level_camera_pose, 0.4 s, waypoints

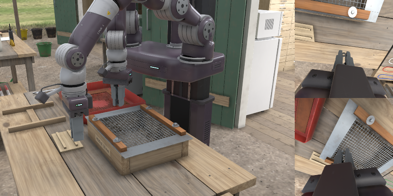R -107 401 1058, 0 100 -1, 95 0 -30, 12. L -199 399 789, -1 100 0, 45 0 -89, 12. Base. Camera 532, 0 34 94, 100 0 0
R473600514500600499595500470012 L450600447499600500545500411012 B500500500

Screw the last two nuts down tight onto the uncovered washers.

R473601514500600499595500470000 L450600447500600499545500411000 B436521502
